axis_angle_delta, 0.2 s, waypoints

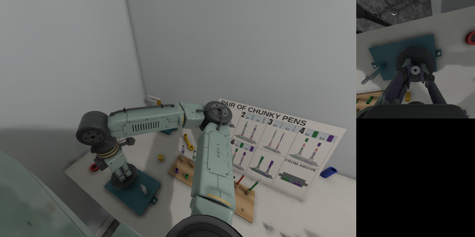R 321 340 880, 0 0 -100, 21 98 0, 20. Base. Camera 231 41 1345, 67 37 -64, 48 -88 0

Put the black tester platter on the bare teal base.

position: -0.3 -0.1 -0.6; gripper: 1.0
base: -0.1 0.0 0.0
